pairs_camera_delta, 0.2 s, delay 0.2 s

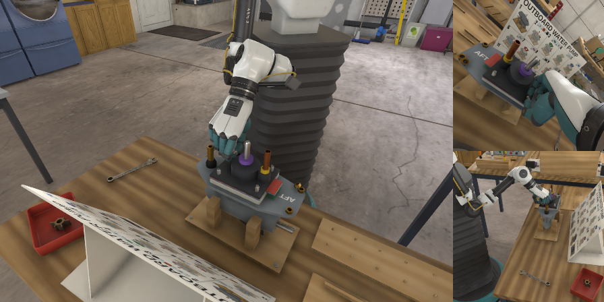R 18 13 593, -1 79 61, -49 53 -70, 2, tips 17 34 106, 18 59 108, 7 43 73, -10 40 66, -21 39 59. Base. Camera 562, 1 -79 -61

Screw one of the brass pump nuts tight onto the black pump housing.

position x=+1 y=-1 z=+1 rotation rx=-0.6 ry=+30.9 rz=+23.8 grip=-2 thumb thumb_x=+2 thumb_y=+15 thumb_z=-8 index index_x=+4 index_y=-16 index_z=-9 middle middle_x=+0 middle_y=+0 middle_z=-4 ring ring_x=+0 ring_y=+0 ring_z=-4 little little_x=+1 little_y=+1 little_z=-3
